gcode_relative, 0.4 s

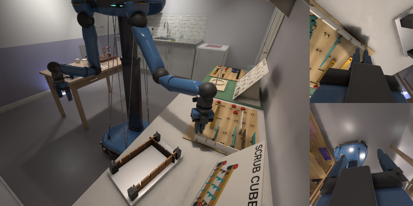R 395 -237 880, 0 0 -100, 0 -100 0, 94. L 347 709 903, 1 1 -100, 43 -90 0, 13. Base. Camera 932 736 1400, -77 -36 -53, -43 90 1

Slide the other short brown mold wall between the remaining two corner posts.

T2 G91 G1 X-71.9 Y61.7 Z0.9 A-0.3 B0.1 C-21.5 S12.8
